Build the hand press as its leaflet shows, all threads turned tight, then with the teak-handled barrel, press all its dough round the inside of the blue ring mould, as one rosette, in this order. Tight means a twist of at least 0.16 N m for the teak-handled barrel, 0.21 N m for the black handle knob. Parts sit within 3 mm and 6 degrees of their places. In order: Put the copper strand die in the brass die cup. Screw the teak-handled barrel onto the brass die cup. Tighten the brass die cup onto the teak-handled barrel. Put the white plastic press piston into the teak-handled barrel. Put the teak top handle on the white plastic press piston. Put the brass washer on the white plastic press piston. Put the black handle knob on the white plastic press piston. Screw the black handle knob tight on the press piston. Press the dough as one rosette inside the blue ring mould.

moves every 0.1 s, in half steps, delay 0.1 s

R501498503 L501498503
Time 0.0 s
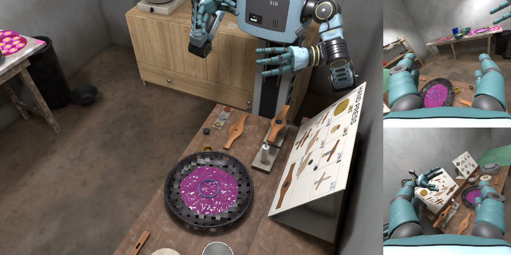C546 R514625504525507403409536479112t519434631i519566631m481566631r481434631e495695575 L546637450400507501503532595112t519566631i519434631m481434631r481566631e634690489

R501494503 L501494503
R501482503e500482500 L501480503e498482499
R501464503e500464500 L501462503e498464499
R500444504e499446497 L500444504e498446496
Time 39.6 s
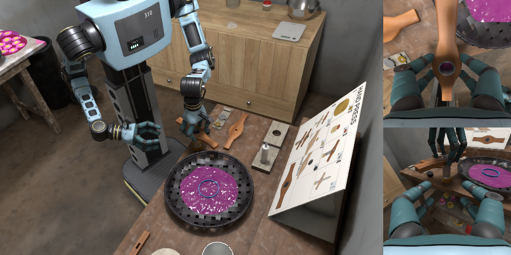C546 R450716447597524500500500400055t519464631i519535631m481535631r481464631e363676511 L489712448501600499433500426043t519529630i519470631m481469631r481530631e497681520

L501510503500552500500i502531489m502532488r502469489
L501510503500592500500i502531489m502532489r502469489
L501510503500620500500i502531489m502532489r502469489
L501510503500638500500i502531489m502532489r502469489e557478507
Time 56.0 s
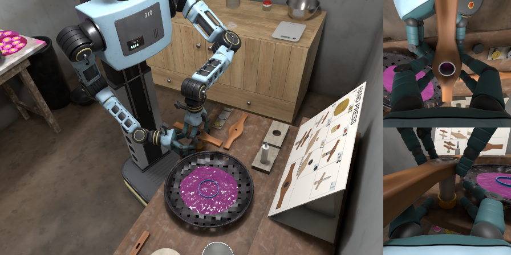C546 R487728448598505483482500402056t519464631i519536631m481535631r481464631e383688501 L490713448498600501557500582043t519529630i519470631m481469630r481531631e523661516

Li504531489m504532489r504469489
Li504531489m504532489r504468489
Li504531489m504532489r504468489
Rt500506500i500494500m500494500r500506500 Li504531490m504532489r504469489
Rt500504500i500494499 L501508503502504501500i504531489m504532489r504469489
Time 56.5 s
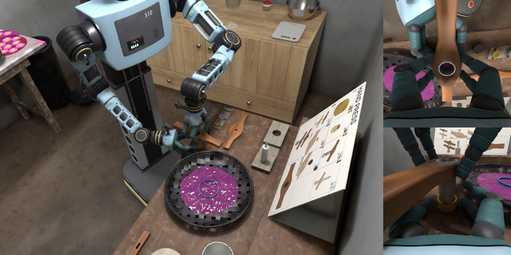C546 R488728448598505483483500402055t519465631i519535631m481535631r481465631e383688501 L490713448499600501557500582043t519529630i519470631m481469630r481531631e523661516

R499500502503500499500t500518497i500473494m500473494r500527494 L501508503502506501500i504531489m504532489r504469489
R499500502501500498500t500505500i500495500m500495500r500505500 L501508503502504501500i504531489m504532489r504469489
R500500500500500500500t500504501i500497501m500502501r500499501 L501508503500500500500i504531489m504532489r504469489
Rt500507499i500487497m500483496r500517496 L501508503500500500500i504531490m504532489r504469489
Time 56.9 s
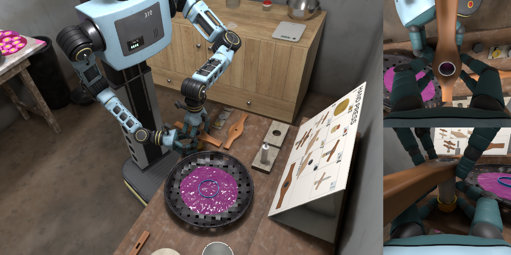C546 R488728448598505483482501402031t519476630i519523630m481527630r481473630e383688501 L489713448498600501559500581043t519529630i519470631m481469630r481531630e523661516

R500500500500500500500t500519493i500471488m500467487r500533487 L499508502500502500500i504531490m504532489r504469489
Rt500520492i500468485m500464484r500536484 Lt499482496i504531489m504532489r504469489
R499498502498500499500t500512496i500479491m500473490r500528490 Li504531489m504532489r504468489
R500498500497496501500t500506498i500487495m500481494r500519494 L498508503502520501500i504531490m504532489r504468489
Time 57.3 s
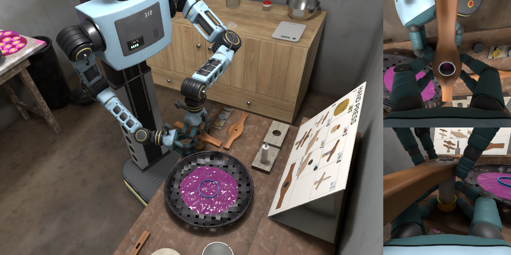C546 R488728448598505482482501402025t519479630i519520630m481525631r481474631e383688501 L490713448499600501558500581043t519529630i519470631m481469630r481531630e523661516

R500500500497490501500t500502499i500492497m500486496r500514496 L499508502502538501500i504530490m504532489r504469489
R500500500500486500500t500500499i500496499m500490498r500510498 L499508502502556501500i504531490m504532489r504469489
R500500500500484500500t500499500i500499499m500493498r500508498 L499508502500564500500i504531489m504532489r504469489
R500498500500482500500t500501500i500497499m500492498r500512497 L499508502500568500500i504530489m504531489r504468489
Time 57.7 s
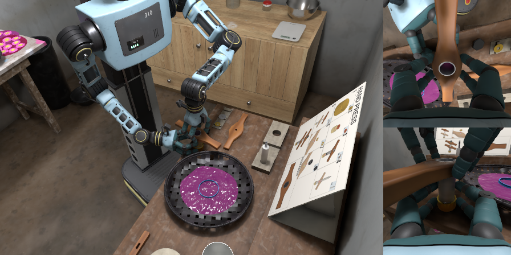C546 R488728448599505487487500401028t519477629i519521630m481525630r481473631e382689498 L490713448499600501575500566043t519530630i519470631m481469630r481531630e523660516

R501498498500482500500t500505499i500491497m500486496r500517495 L498508503500566500500t499481495i504530489m504531489r504468489
Rt500508498i500487496m500482495r500520494 L498508503502548501500i504530489m504531489r504468489
Rr500519494 L498508503501530503500i504530490m504531489r504468489
Rt500504499i500491498m500486497r500516495 Li504530490m504531489r504468489
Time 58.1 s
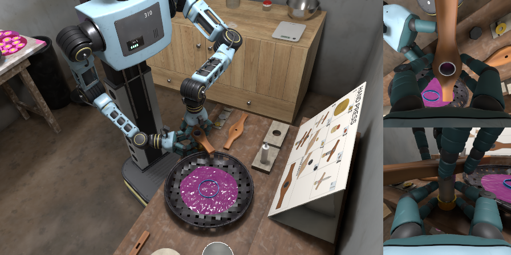C546 R487728447600506494494500400024t519479629i519519629m481523630r481474631e380690494 L490713447500600502590500543043t519530630i519470631m481470630r481531630e524658515

Rt500502500i500496499m500490498r500512497 Li504530490m504531489r504468489
R507500504t500499500i500499500m500494499r500509498 Li504530490m504531489r504468489
Rt500498501i500501501m500496500r500506499 Li504530490m504531489r504468489
Rt500493500i500508500m500497500r500505499 Li504530490m504531489r504468489
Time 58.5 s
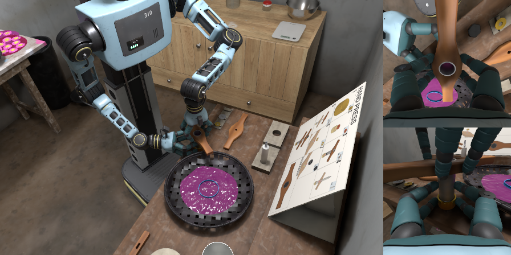C546 R487728447600506495495500400026t519478630i519519629m481524630r481474631e380690494 L490713447499600502591500541043t519530630i519470631m481470630r481531630e524658515

Rt500490500i500514499 Li504530490m504531489r504468489
Rt500495500i500512498 Li504530490m504531489r504468489
Rt500499500i500510499 Li504530490m504531489r504468489
Rt500503500i500502500 Li504530490m504531489r504468489
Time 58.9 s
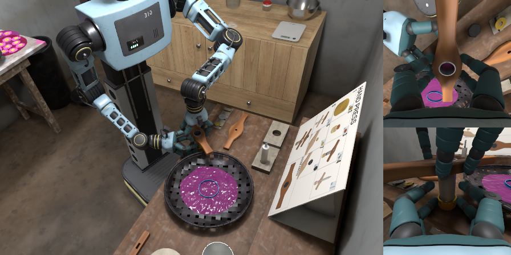C546 R487728447600506495495500400045t519470630i519531628m481525630r481474631e380690494 L490713447499600502591500541043t518530630i519470631m481469630r481531630e524658515

Ri500499501m500494499r500504499 Li504530490m504531489r504468489
Ri500497501 Li504530490m504531489r504468489
Li504530490m504531489r504468489
Li504530490m504531489r504468489
Li504530490m504531489r504468489
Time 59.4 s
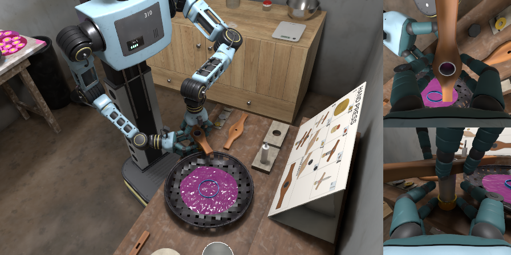C546 R487728447600506495495500400042t519472630i519530629m481525630r481474631e380690494 L490713447499600502591500541043t518530630i519470631m481469630r481531630e524658515

Li504530490m504531489r504468489
Li504530490m504531489r504468489
Li504530490m504531489r504468489
Li504530490m504531489r504468489
Li504530490m504531489r504468489
L497508505500506500500i504530490m504531489r504468489
L497508505500522500500i504530490m504531489r504468489
L497508505500540500500i504530490m504531489r504468489
L498508503502554501500i504530489m504531489r504468489
L500508504501560503500i504530489m504531489r504468489
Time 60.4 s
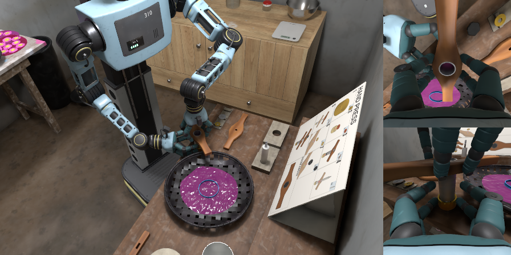C546 R487728447600506495495500400042t519472630i519530629m481525630r481474631e380690494 L490713447500600501595500530043t518530630i519470631m481470630r481531630e524657515

L500508504501546503500i504530490m504531489r504468489
Li504530490m504531489r504468489
R502498504 L500508504502514501500i504530490m504531489r504468489
Li504530489m504531489r504468489
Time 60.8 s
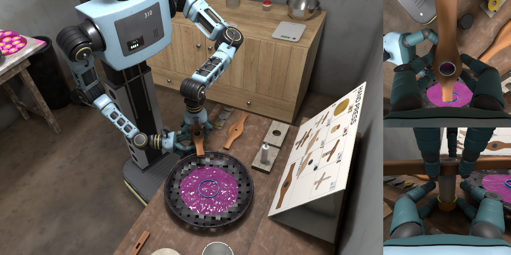C546 R487728447600506495495500400042t519472630i519530629m481526630r481474631e380690494 L490713448500600502600500509043t518530630i519470631m481469630r481531630e525656515

L498508503i504530489m504531489r504468489
Li504530490m504531489r504468489
Rm500495499r500504499 Li504530490m504531489r504468489
Rm500498500r500501500 L499504502i504530490m504531489r504468489
Rt500499500i500501500m500501500r500499500 L502500501i504530489m504531489r504468489
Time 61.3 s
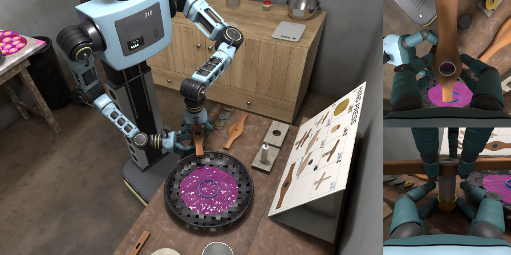C546 R488728448600506495495500400042t519472630i519530629m481526630r481473631e380690494 L490713448500600502600500507043t518530630i519470631m481469630r481531630e525656514

Rt500497500i500502500m500503500r500497500 L502496501i504530489m504531489r504468489
Ri500499500r500498500 L502492501499498502500i504530490m504531489r504468489
Ri500499500 L501490503500480500500i504530490m504531489r504468489
Ri500499500m500502500r500497500 L501490503500456500500i504530490m504531489r504468489
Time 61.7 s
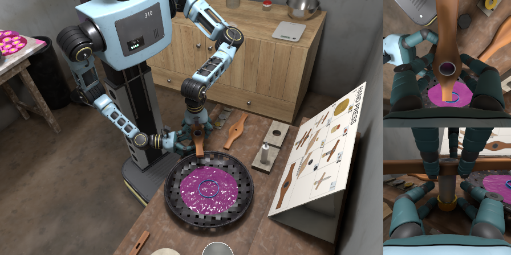C546 R488728447600505495495500400045t519470630i519531629m481529630r481471631e380690494 L490713448499600502600500509043t518530630i519470631m481469630r481531630e525656515

R501500503t500499501i500501501m500503501 L498492503500426500500i504530490m504531489r504468489
R503500502i500501502 L498496503500406500500i504530489m504531489r504468489
R507500500t500499501i500501502 L498498503500404500500i504530489m503531489r503468489e494514506
R507500500 L499502502500416500500i504530489m503531489r503468489
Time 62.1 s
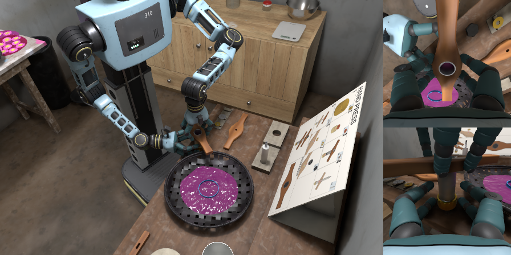C546 R488728447600505495495500400047t519469631i519532630m481531631r481469631e381690494 L490712448499600502586500551043t518530630i519470631m481469630r481531630e524658516

Rm500501500 L499508502500442500500i504530490m503531489r503468489
R502498501 L499512502i504530490m503531489r503468489
L499510502i503530489m503531489r503468489
Li503530489m503531489r503468489
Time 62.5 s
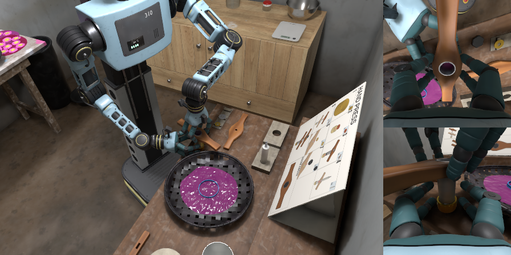C546 R489728447600505495495500400047t519468631i519532631m481532631r481469631e381690493 L490713448498600501570500571043t518530630i519470631m481469630r481531630e523660516

Li503530489m503531489r503468489
Li503530489m503531489r503468489
Li503530489m503531489r503468489
Li503530489m503531489r503468489
Rm500492500r500507500 Li503530489m503531489r503468489
Rm500488502r500512502 Li503530489m503531489r503468489
Rm500488502r500512502 Li503530489m503531489r503468489
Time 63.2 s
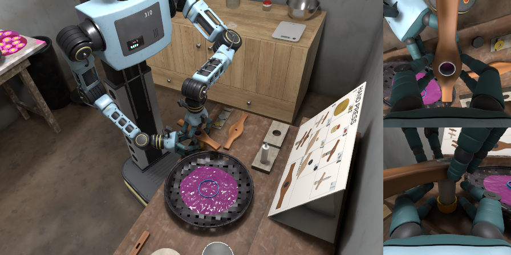C546 R489728447600505495495500400047t519468631i519532631m481529631r481471631e381690493 L490713448498600501570500571043t518530630i519470631m481469630r481531630e523660516

Rm500488501r500511502 Li503530489m503531489r503468489
Rm500486500r500513501 L500506504i503530489m503531489r503468489
Rm500484499r500516499 Li503530489m503531489r503468489
Li503530489m503531489r503468489
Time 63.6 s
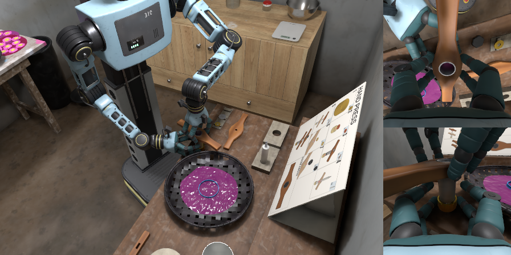C546 R489728447600506495495500400047t519468631i519532631m481526635r481474635e381690493 L491713448499600501570500571043t518530630i519470631m481469630r481531630e524660516

Li503530489m503531489r503468489
Li503530489m503531489r503468489
Li503530489m503531489r503468489
Li503530489m503531489r503468489
Li503530489m503531489r503468489
Li503530489m503531489r503468489
Li503530489m503531489r503468489
Li503530489m503531489r503468489
L498506503500504500500i503530489m503531489r503468489
L498506503500522500500i503530489m503531489r503468489
L498506503500542500500i503530489m503531489r503468489
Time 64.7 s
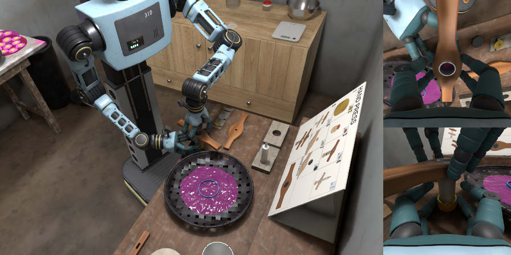C546 R489728447600506495495500400047t519468631i519532631m481526636r481474636e381690493 L491713448499600501571500571043t518530630i519470631m481469630r481531630e524660516

L498506503502560501500i503530489m503531489r503468489
L498506503501564503500i503530489m503531489r503468489
L498506503499550502500i503530489m503531489r503468489
L499506502500530500500i503530489m503531489r503468489
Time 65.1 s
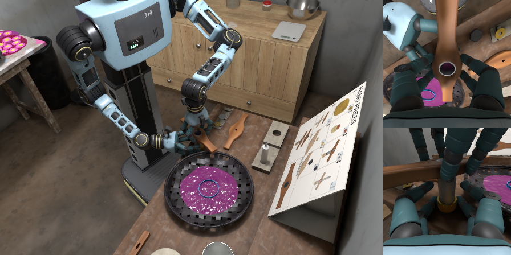C546 R489728447600505495495500400047t519468631i519532631m481526636r481474636e381690493 L490713448499600502588500548043t518530630i519470631m481469630r481531630e524658516

L499506502i503530489m503531489r503468489
Li503530489m503531489r503468489
Li503530489m503531489r503468489
Li503530489m503531489r503468489
